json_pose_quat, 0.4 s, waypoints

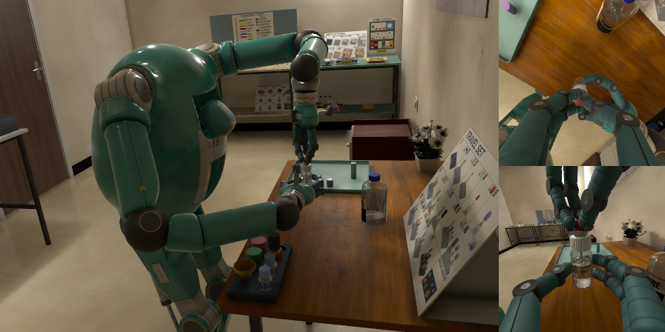R 394 -9 135, 1 100 -6, 100 -1 -1, 24, tips 0 -21 145, 12 21 146, -12 21 146. L 398 -3 203, -1 -3 -100, 60 -80 2, 0, tips 0 9 144, 12 -7 146, -12 -9 145. Base. Camera 627 -1092 587, -32 88 -34, 95 31 -8
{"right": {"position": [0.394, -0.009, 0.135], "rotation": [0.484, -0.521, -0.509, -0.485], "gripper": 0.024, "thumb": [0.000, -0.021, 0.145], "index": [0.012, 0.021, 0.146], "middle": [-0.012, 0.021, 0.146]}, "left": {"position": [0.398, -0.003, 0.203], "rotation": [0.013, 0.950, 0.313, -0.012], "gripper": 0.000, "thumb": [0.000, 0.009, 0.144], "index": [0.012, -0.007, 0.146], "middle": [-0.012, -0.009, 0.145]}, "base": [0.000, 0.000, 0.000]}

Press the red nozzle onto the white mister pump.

{"right": {"position": [0.393, -0.009, 0.138], "rotation": [0.484, -0.519, -0.509, -0.486], "gripper": 0.010, "thumb": [0.000, 0.007, 0.131], "index": [0.012, -0.002, 0.137], "middle": [-0.012, -0.002, 0.137]}, "left": {"position": [0.396, -0.002, 0.203], "rotation": [0.008, 0.951, 0.309, -0.011], "thumb": [0.000, 0.006, 0.143], "index": [0.012, -0.005, 0.145], "middle": [-0.012, -0.007, 0.145]}}
